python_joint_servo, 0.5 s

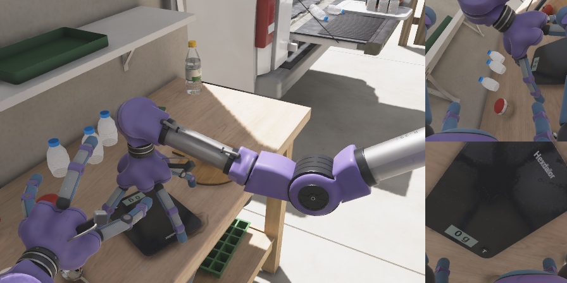R joints 49 -9 58 45 -136 -9, 726 -162 915, 0 0 -100, 42 91 0, 195, tips 0 -137 159, 138 0 162, 0 138 162, -138 0 162. L joints 32 1 78 109 -91 40, 727 15 1109, 28 -96 -7, -95 -27 -15, 195, tips 0 110 179, 110 0 179, 0 -110 179, -110 0 179. Camera 255 466 1608, 36 -77 -54, -91 -42 -1
right.servo_j([0.849, -0.157, 1.012, 0.788, -2.382, -0.155])
right.gripper.move(0.195)
right.move_thumb(0.000, -0.137, 0.159)
right.move_index(0.138, 0.000, 0.162)
right.move_middle(0.000, 0.138, 0.162)
right.move_ring(-0.138, 0.000, 0.162)
left.servo_j([0.566, 0.025, 1.360, 1.899, -1.592, 0.703])
left.gripper.move(0.195)
left.move_thumb(0.000, 0.110, 0.179)
left.move_index(0.110, 0.000, 0.179)
left.move_middle(0.000, -0.110, 0.179)
left.move_ring(-0.110, 0.000, 0.179)

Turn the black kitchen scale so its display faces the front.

right.servo_j([0.838, -0.156, 1.015, 0.773, -2.358, -0.170])
right.move_thumb(0.000, -0.133, 0.161)
right.move_index(0.132, 0.000, 0.165)
right.move_middle(0.000, 0.133, 0.165)
right.move_ring(-0.132, 0.000, 0.165)
